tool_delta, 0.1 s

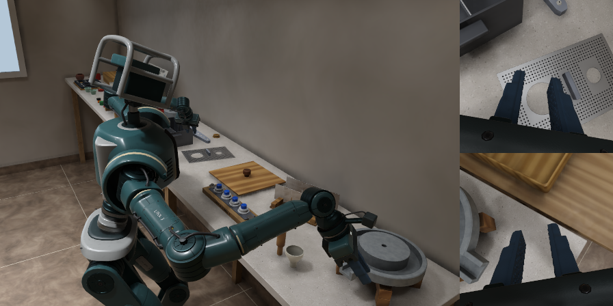R 331 583 690, 59 79 -16, -27 1 -96, 27. L -171 644 1792, 13 80 59, 97 0 -22, 27. Base. Camera 777, 1 39 92, 100 -4 0

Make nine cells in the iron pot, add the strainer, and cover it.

R500500500 L481551485488500515500 B500500500
